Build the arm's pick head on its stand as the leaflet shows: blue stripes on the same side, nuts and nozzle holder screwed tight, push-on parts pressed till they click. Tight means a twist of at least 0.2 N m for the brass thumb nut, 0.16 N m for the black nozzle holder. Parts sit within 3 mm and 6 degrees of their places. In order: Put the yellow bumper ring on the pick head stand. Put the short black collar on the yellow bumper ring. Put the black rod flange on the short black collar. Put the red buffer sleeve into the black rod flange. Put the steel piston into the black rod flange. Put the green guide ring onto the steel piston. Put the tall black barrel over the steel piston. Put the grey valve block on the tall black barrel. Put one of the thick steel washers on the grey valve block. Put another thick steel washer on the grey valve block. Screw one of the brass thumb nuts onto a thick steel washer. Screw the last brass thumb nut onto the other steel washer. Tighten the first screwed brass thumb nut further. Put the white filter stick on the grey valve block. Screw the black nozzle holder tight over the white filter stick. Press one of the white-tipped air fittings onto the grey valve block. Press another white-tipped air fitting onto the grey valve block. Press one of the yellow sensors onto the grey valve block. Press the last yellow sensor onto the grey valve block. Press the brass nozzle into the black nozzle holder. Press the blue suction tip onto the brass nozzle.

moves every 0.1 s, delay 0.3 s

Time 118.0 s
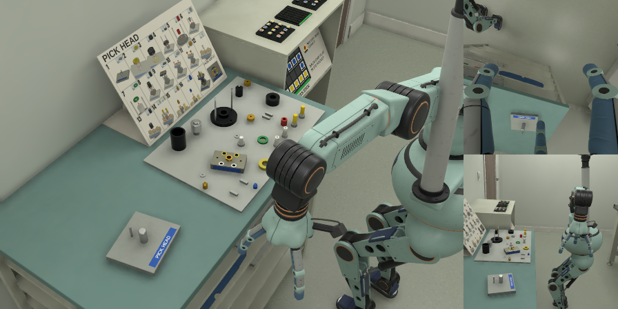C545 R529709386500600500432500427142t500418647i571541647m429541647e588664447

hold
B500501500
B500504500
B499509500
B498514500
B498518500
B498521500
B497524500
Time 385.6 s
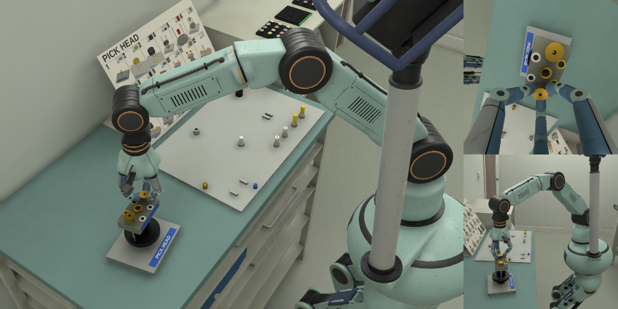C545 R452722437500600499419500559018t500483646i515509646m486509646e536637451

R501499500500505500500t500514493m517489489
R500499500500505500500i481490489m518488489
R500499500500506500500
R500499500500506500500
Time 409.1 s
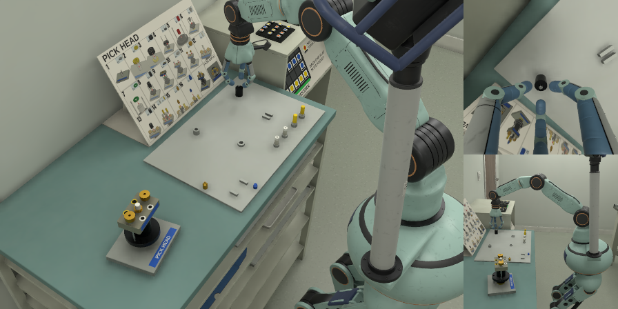C545 R508744579501600501477501403033t500475646i521512646m479512646e558648515

R500507500499490500500
R500509500500493500500
R500510500500497500500
R500510500
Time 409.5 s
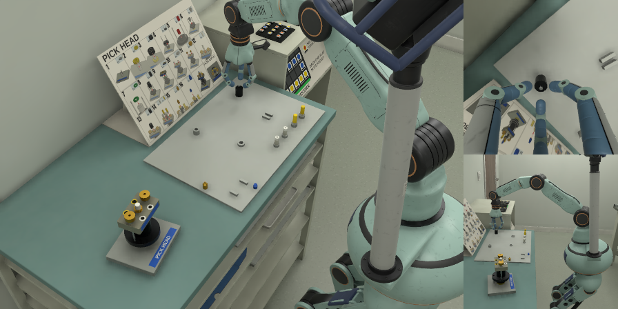C545 R508745579501600501488501401033t500475646i521512646m479512646e558649515

R500508500
R500505500
hold
hold
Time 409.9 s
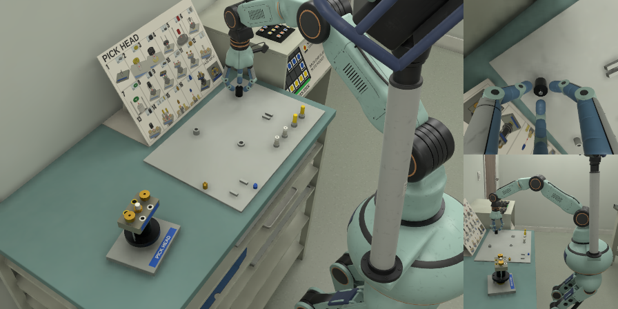C545 R508749579501600500495500400033t500475646i521512646m479512646e557651516

hold
Rt500504500i496498500m504498500
hold
Rt500504500i496498500m504498500
Rt500504500i496497500m504498500
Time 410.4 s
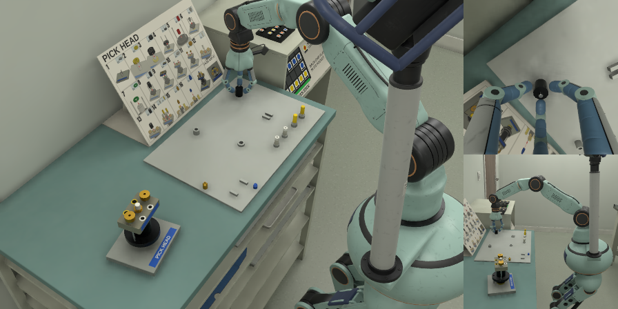C545 R508751579501600500494500400033t500475646i521512646m479512646e557651517

Rt500504500i496497500m504498500
Rt500499500i500499500m501500500
Rt500503499i496497498m504497498
Rt500506497i491495495m509495495
Rt500509496i489494494m511494494
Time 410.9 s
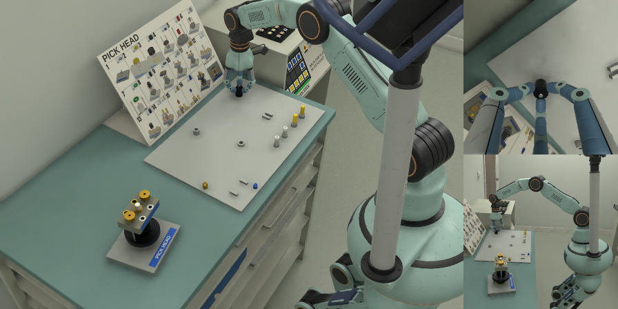C545 R508750579501600500494500400022t500481647i517510647m484510647e557651517

hold
R500496499
R499489497
R496486490500497500500
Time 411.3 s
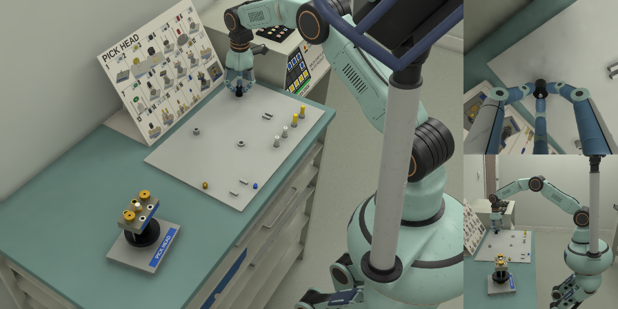C545 R508751579501600500494500400020t500481646i516509646m485509646e557651517

R492487479500493500500
R487488468500490500500
R483487458500487500500
R481487452500485500500
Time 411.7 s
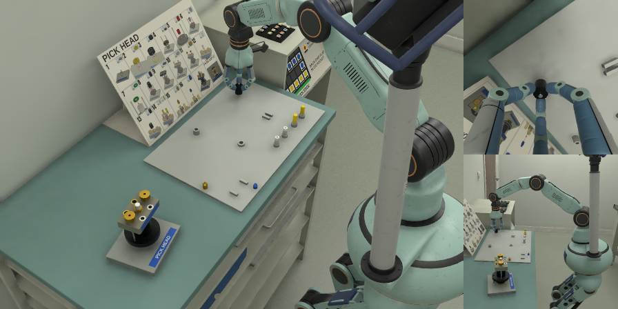C545 R507746576501600500498500400020t500481646i516509646m485509646e557647513

R481487452500485500500
R481487452499486500500
R480487452499486500500
R480487451499485500500
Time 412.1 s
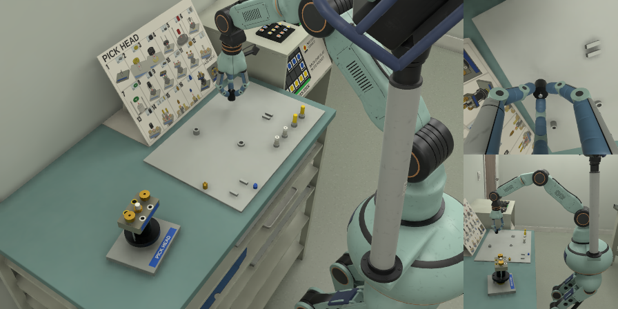C545 R500741558500600501517501402020t500481646i516509646m485509646e556637502

R481487452499485500500
R481487452500486500500
R481487453500486500500
R481487452499485499500
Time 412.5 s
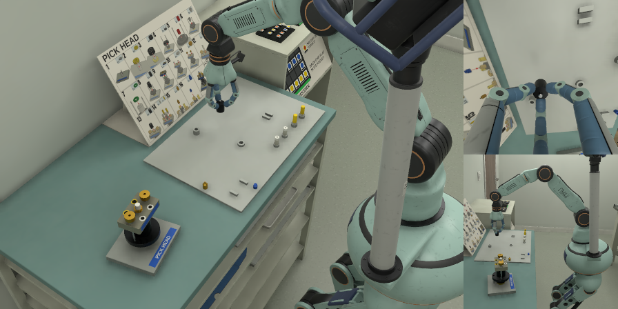C545 R492735537500600501539501408020t500481646i516509646m485509646e555630491

R481487453499485499500
R480487452499485500500
R481487453499486500500
R481487453499486500500
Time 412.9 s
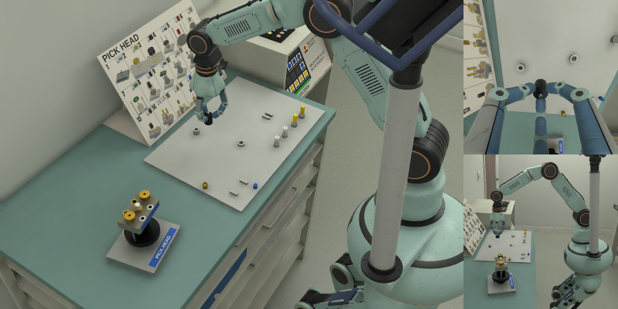C545 R484729516501600501558500419020t500481646i516509646m485509646e554626482

R480487452499486500500
R481487452500486500500
R481487452500485500500
R481488453499485501500
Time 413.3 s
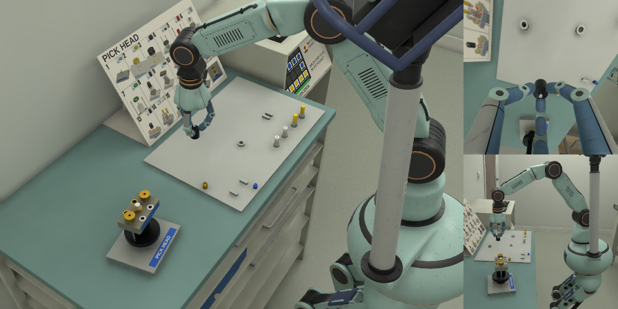C545 R476724497501600501573500431020t500481646i516509646m485509646e553625475

R480488453499486500500i490495495m509494495
R480487452499486500500
R480487452499485500500
R481487452499485500500
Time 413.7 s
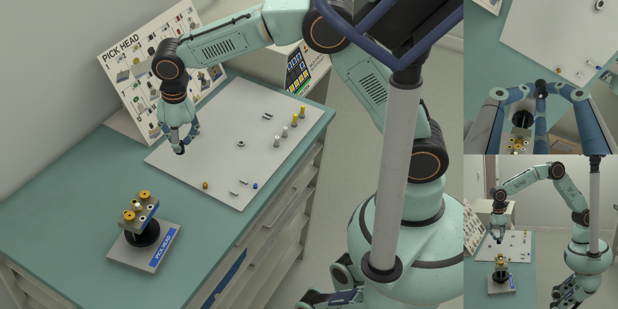C545 R468719476500600501586500449020t500481646i516509646m485509646e550625467

R481487452500485500500
R480487452500486501500
R480487453499486501500
R483491459499487500500
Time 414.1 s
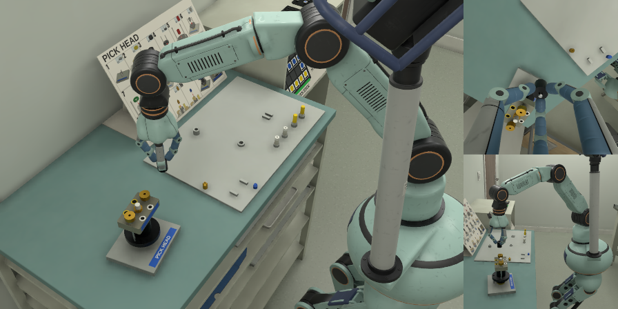C545 R459712452501600501596500472020t500481646i516509646m484508646e543630456

R487498468499490500500
R492505479500494500500
R496510490500497500500
R498510497
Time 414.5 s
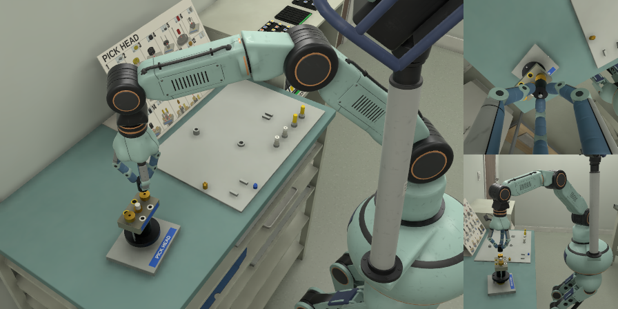C545 R451708433500600501600500491020t500481646i515509646m484508646e536638447

R499507500
R500504500
hold
hold
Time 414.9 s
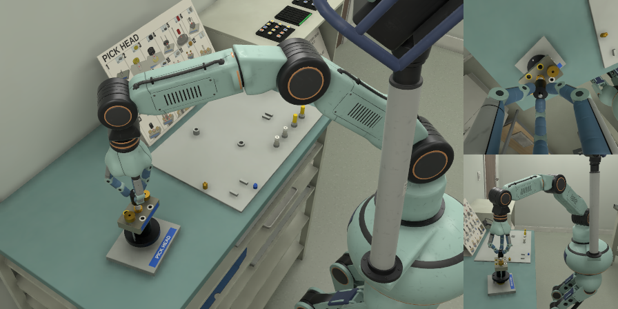C545 R449711429500600501600500496020t500481646i515509646m484508646e534640446

hold
hold
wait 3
R500501500500500501500
R500503500
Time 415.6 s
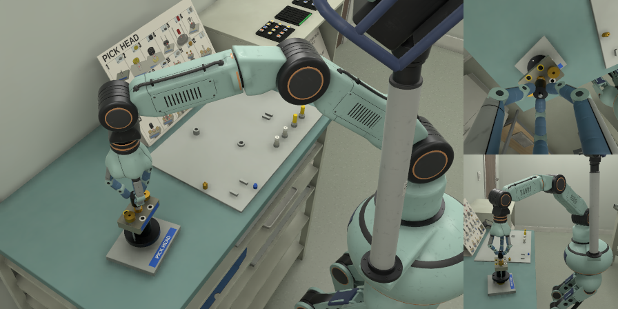C545 R449712429500600501600500496020t500481646i515509646m484508646e535640446

R501504500
R500504500
R500505500
R500506500
R500505500
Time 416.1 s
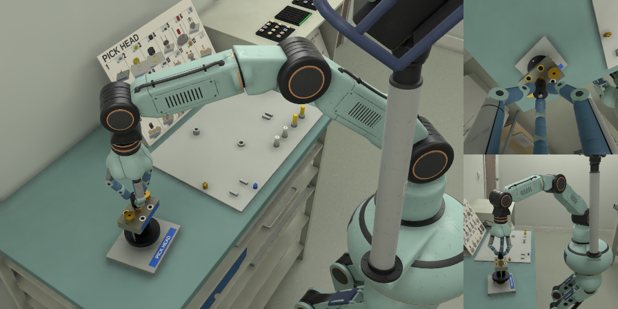C545 R450713429499600501600501496020t500481646i515509646m484508646e535639446

R500504500
R500503500m510495495
R500503500
R500503500
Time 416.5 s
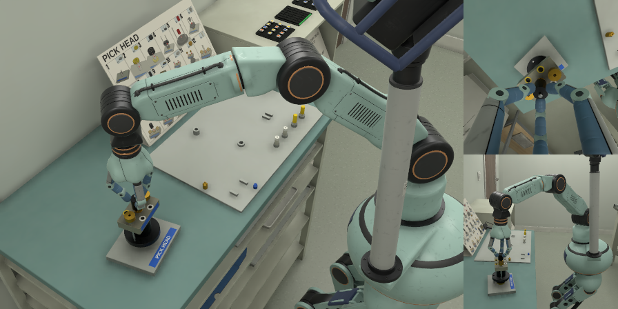C545 R449715429499600501600501496020t500481646i515509646m484508646e535640446

R500503500
hold
hold
R500500500500508500500
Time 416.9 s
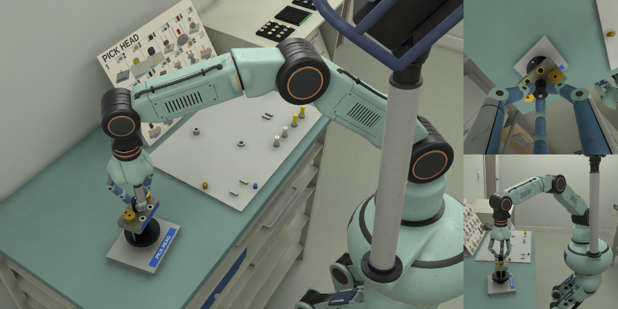C545 R449717429499600501600501496020t500481646i516509646m484509646e534640446

R500500500500518500500
R500500500500533500500
R500500500500547500500
R500501500500553500500
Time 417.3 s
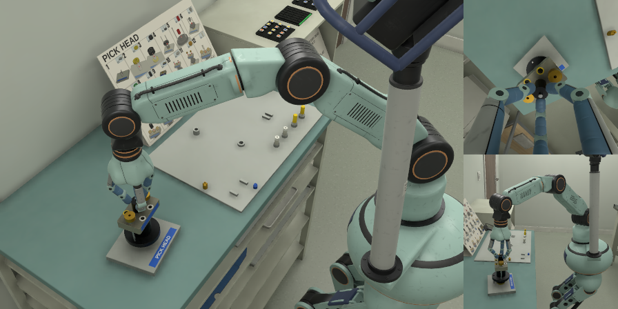C545 R449717429499600501600501491020t500481646i516509646m485509646e534640446

R500501500500554500500
R500500500500553500500
R500500500500554500500
R500500500500554500500
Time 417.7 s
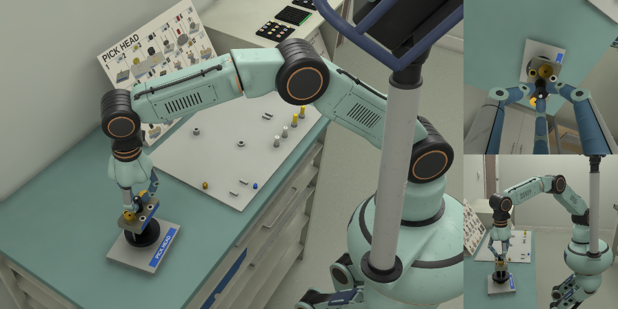C545 R449717429500600501568501427020t500481646i516509646m485509646e534640446

R500500500500554500500
R500501500500554499500
R500501500499554499500
R499500500500554500500
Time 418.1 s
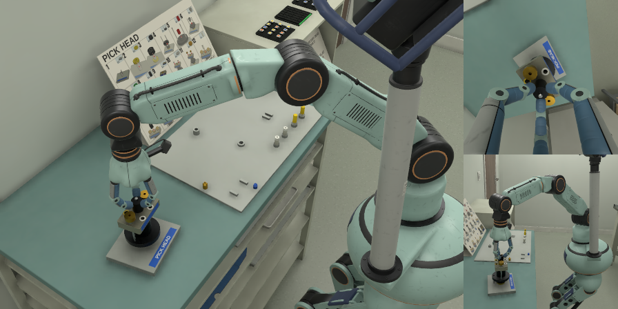C545 R449717429500600501504501400020t500481646i516509646m485509646e534640446

R500500500500553500500
R500501500500554500500
R500500500500554500500
R500500500500554500500
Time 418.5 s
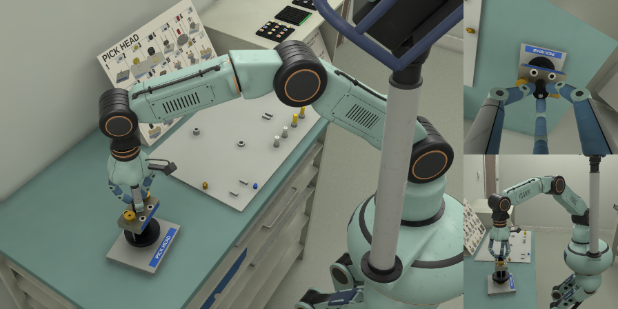C545 R449717429501600500430501429020t500482646i516509646m485509646e533641446

R500500500500555500500
R500500500500554500500
R500501500500555500500
R500500501500554500500
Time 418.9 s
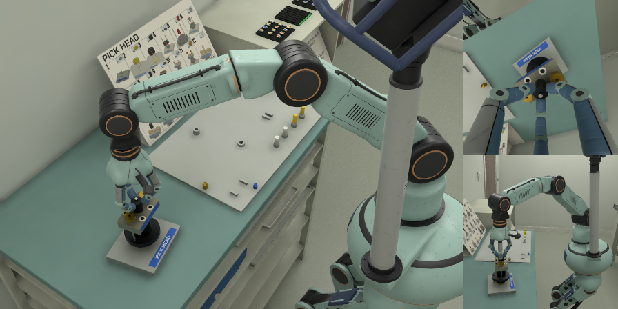C545 R449717429501600500400501502020t500482646i516509646m485509646e534641446

R500500501500553500500
R500501500500553500500
R500500500500554500500
R500500500500554500500
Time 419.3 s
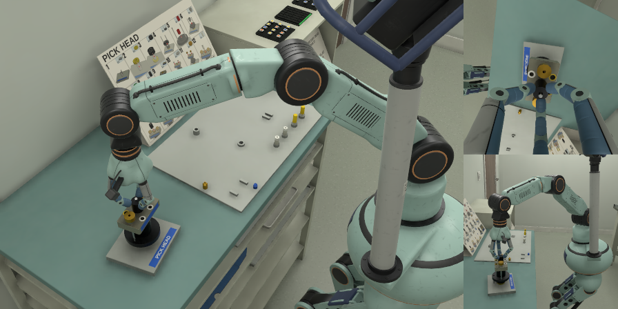C545 R449717429500600499441501581020t500481646i516509646m485509646e534640447

R500500500500554500500i490496496m509493496
R500500500500555500500
R500501500500554500500
R500501500500554500500
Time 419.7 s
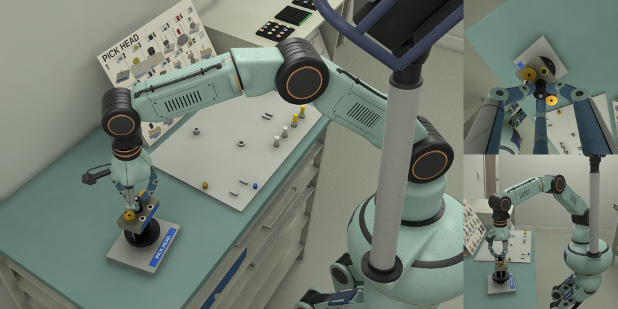C545 R449717429500600499507501600020t500481646i516509646m485509646e534640447

R500501500500550500500
R500501500500532500500
R500500500500512500500
hold
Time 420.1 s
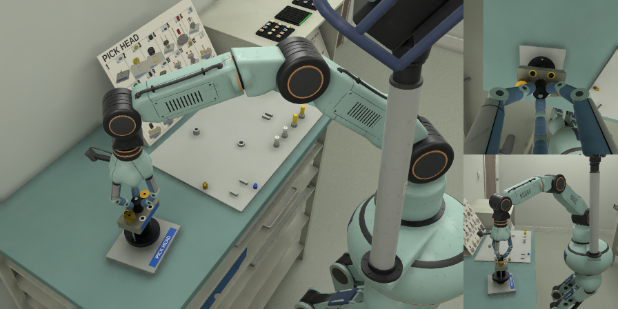C545 R449717429499600500583501555020t500482646i515509646m484509646e535639447

hold
R500501500500499500500t500506497i493496497m507495496
R500501500500497500500t500502499i498499499m503498499
R500500500500489500500t500499500i501501500m499501500
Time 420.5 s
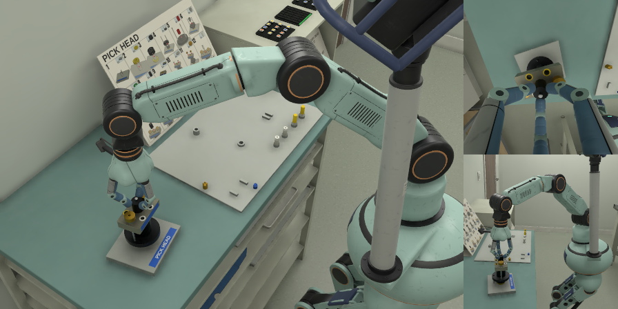C545 R449717429499600500592501538020t500482646i515509646m484509646e535639447

R500499500500479500500t500497500i503502500m497502500
R500498500501465500500
R500498500501454500500m499501500
R500499500500448500500m499501500
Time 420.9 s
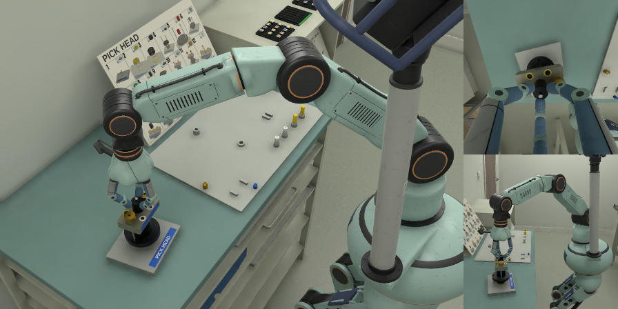C545 R449717429499600500587501549023t500480646i516511646m483509647e535639447

R499500500500447500500i501500500m499501500
R499499500500446500500
R500499499500447500500t500499500
R500500500500448500500
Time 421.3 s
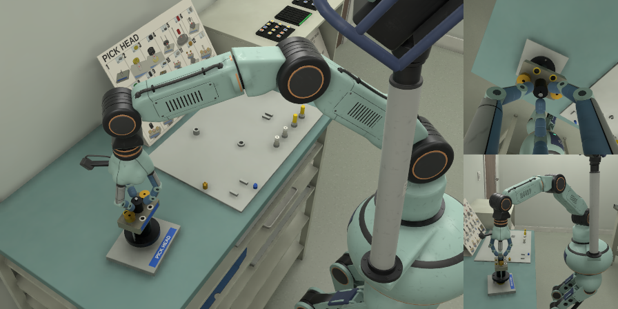C545 R449717429499600500526500596028t500478646i519512646m481511646e535640447

R500500500500448500500i501500500
R500500500500448500500
R500500500500447500500
R500500500500447501500
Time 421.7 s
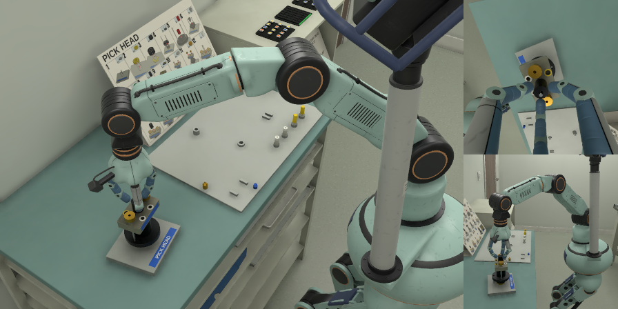C545 R449717429500600500449500586029t500477646i519511646m480511646e534640447

R500500500500448501500
R500499500500447500500
R500500500501447500500
R499500500501447500500
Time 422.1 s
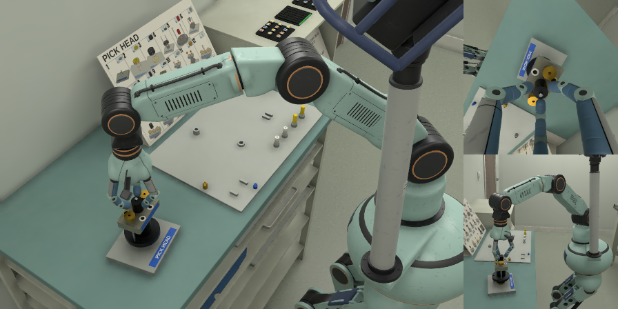C545 R449717429499600499406500533030t500477646i520511646m480511646e534640447

R500500500500447500500
R500500500500447500500
R500500500500447500500
R500500500500448500500
